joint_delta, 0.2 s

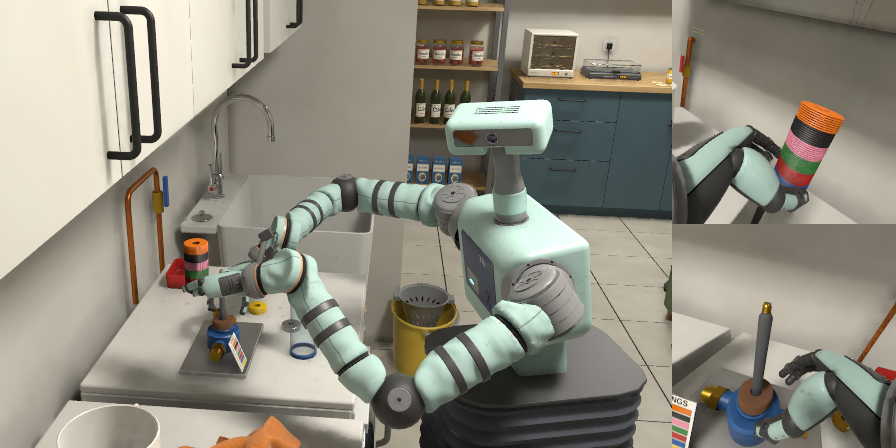R joints 78 63 -66 104 65 -66 122, 625 -152 89, 20 49 -85, 92 -39 0, 57, tips 13 5 105, 20 75 106, 5 74 105. L joints 66 22 -22 94 39 -77 125, 681 17 227, 47 -78 -40, -86 -51 0, 25, tips 13 -13 104, 13 -63 106, 5 -38 52. Torso joints 196. Base. Camera 642 1286 832, -16 -92 -36, -99 16 2

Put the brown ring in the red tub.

R501468496480484492511493t500506500i500497500m500496500 L500500500501500499500485t502482496i502519496m500500500 B500500500
